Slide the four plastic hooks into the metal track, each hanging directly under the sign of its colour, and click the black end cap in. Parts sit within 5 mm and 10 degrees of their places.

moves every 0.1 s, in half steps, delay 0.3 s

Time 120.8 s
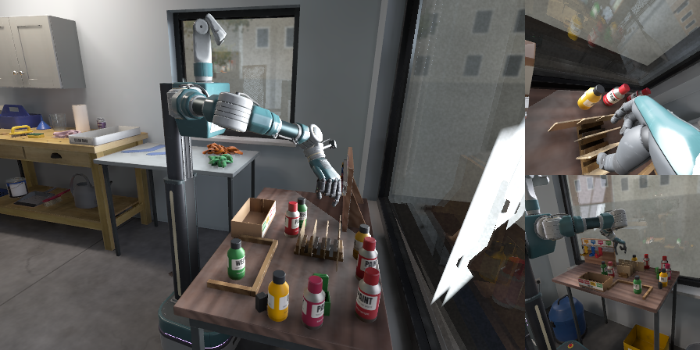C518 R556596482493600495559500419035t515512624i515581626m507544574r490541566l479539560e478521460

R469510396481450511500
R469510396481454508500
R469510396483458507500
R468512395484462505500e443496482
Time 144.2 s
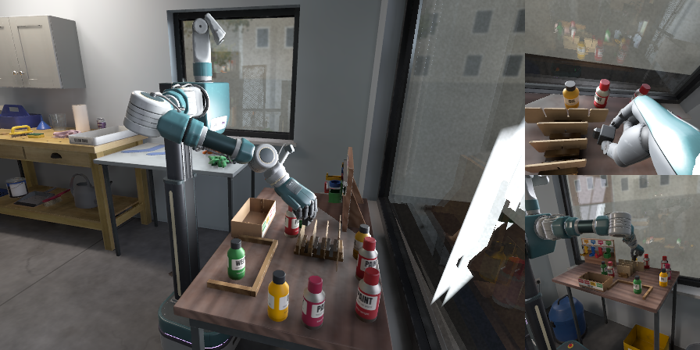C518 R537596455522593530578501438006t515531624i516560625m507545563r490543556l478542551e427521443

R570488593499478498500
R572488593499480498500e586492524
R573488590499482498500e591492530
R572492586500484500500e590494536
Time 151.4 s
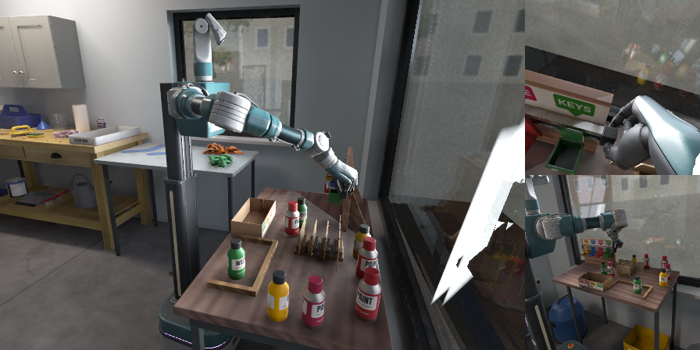C518 R577595505514592536593501462012t511528623i515566625m507544563r490543557l478542551e478521460

R483472470m500501506r499500503l500500503
R479458464t501501500r500500502l500500502
R474442472r500500502
R471436484
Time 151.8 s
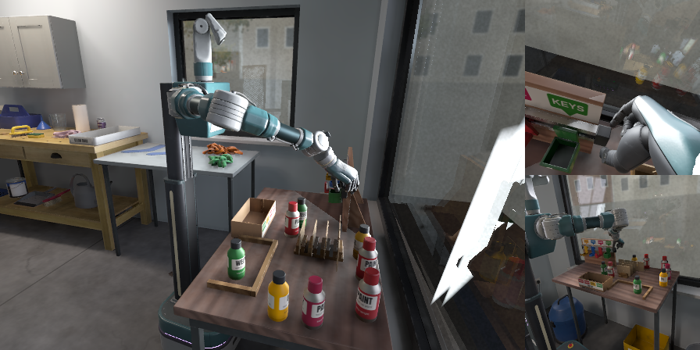C518 R576593501514592536593501462022t514521624i515572625m507543571r490541563l478540556e476520459

R476440495r500499502l501500501
R482454498
R488474501l500499501
Rl500499501
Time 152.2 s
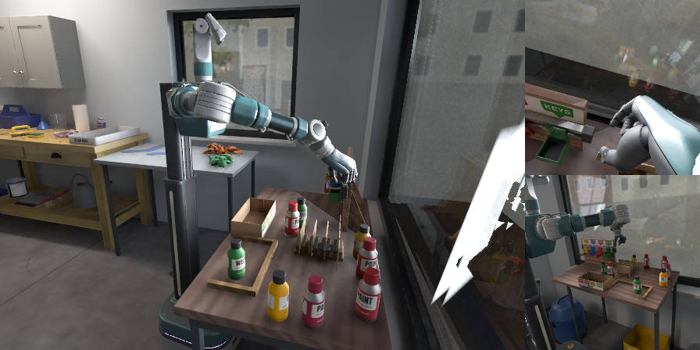C518 R571581496514592536592500462022t515522624i515573625m507544574r490541565l478540558e469515455

hold
hold
hold
hold
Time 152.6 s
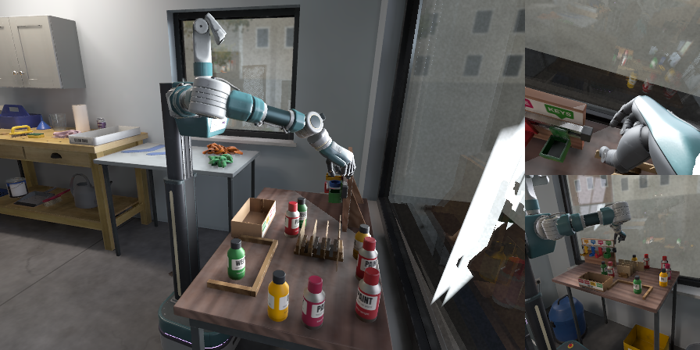C518 R569577495514592536593500462022t515522624i515573625m507544574r490540566l479539560e465512453

hold
R500500503
hold
hold
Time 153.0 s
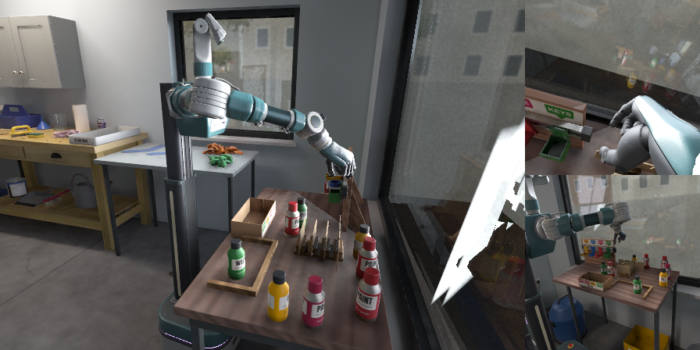C518 R569577495514592536593501462022t515522624i515573625m507544574r490540566l479539560e465512453

hold
hold
hold
hold
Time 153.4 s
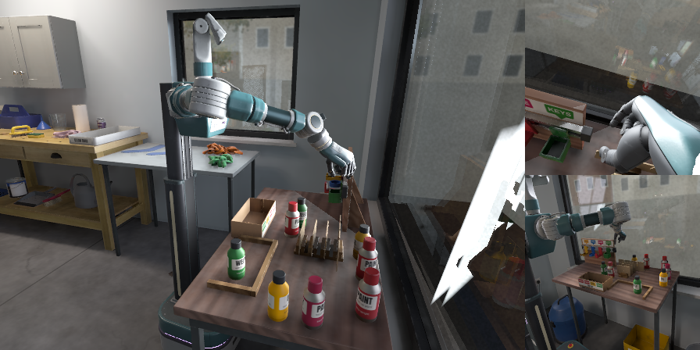C518 R569577495514592536593501462022t515522624i515573625m507544574r490540566l479539560e466512453

done
